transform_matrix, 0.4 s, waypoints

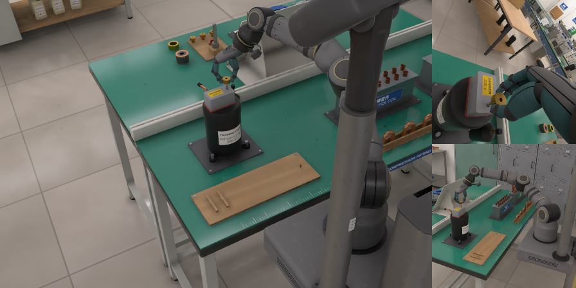R 623 43 262, 0 0 -100, 58 82 0, 18, tips 13 23 104, 20 53 105, 5 54 105. Base. Camera -506 585 1099, 69 -30 -66, -45 -89 -7
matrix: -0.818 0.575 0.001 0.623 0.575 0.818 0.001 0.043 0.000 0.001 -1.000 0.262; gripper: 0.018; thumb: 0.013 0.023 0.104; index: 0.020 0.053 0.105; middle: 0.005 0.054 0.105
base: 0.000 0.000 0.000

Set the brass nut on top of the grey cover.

matrix: -0.815 0.580 0.001 0.623 0.580 0.815 -0.002 0.043 -0.002 -0.001 -1.000 0.258; gripper: 0.004; thumb: 0.013 0.031 0.102; index: 0.019 0.048 0.103; middle: 0.005 0.049 0.104
